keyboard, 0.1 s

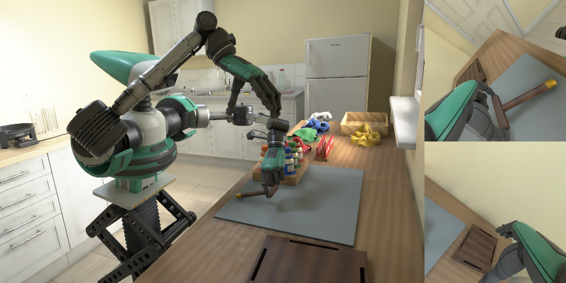R 85 129 694, -1 100 1, 88 1 -47, 96, tips 15 -12 123, 21 106 124, 4 106 125, -13 107 122, -28 104 102. L 168 439 914, 10 99 -7, 49 1 87, 53, tips 15 0 124, 15 -91 125, 6 -44 69, -10 -41 62, -21 -40 56. Base. Camera 509, -2 27 96, 100 8 0

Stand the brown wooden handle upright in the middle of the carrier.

L> a6 r15 w3 i1 j2 x15
